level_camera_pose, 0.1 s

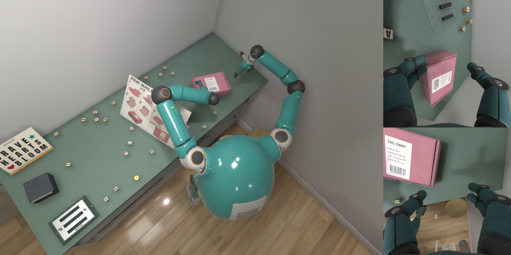R 467 1129 910, -3 99 15, 82 -6 57, 80, tips 0 -50 146, 12 48 146, -12 48 147. L 184 1161 771, -24 71 66, -23 -70 67, 80, tips 0 49 146, 12 -48 147, -12 -48 147. Base. Camera 2133, 11 91 40, 99 -12 0
R617782478497599515582494557080t500500500i500500500m500500500 L546790443476571566477430567080t500500500i500500500m500500500 B500500500

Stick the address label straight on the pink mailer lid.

R618782478497599515582494557080 L546790443476571566477430567081
